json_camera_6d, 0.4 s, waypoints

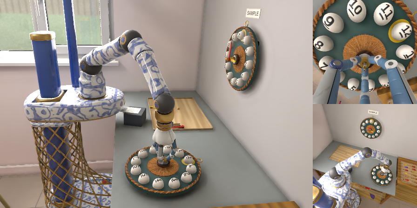R 30 226 995, -1 91 42, 65 32 -68, 21, tips 0 -18 146, 15 9 146, -16 10 146. Base. Camera 660, 3 -92 -38
{"arm": {"position": [0.030, 0.226, 0.995], "rotation": [0.757, -0.271, 0.594, 0.653, 0.323, -0.685], "gripper": 0.021, "thumb": [0.000, -0.018, 0.146], "index": [0.015, 0.009, 0.146], "middle": [-0.016, 0.010, 0.146]}, "base": [0.000, 0.000, 0.000]}

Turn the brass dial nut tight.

{"arm": {"position": [0.030, 0.225, 0.995], "rotation": [0.986, 0.053, -0.160, -0.168, 0.399, -0.901], "gripper": 0.006, "thumb": [0.000, -0.007, 0.141], "index": [0.000, 0.000, 0.138], "middle": [-0.002, -0.001, 0.138]}, "base": [0.000, 0.000, 0.000]}
